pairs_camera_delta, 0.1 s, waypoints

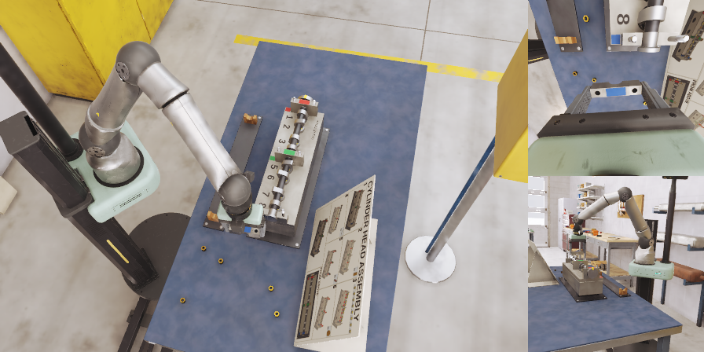R -53 147 1287, 7 51 85, 98 13 -16, 88. Base. Camera 1347, -7 -50 -86

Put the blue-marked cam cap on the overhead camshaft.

position x=+54 y=-71 z=-26 rotation rx=+0.5 ry=+1.5 rz=+2.9 grip=-10 | base forward=+0 left=+0 turn_left=+0.0
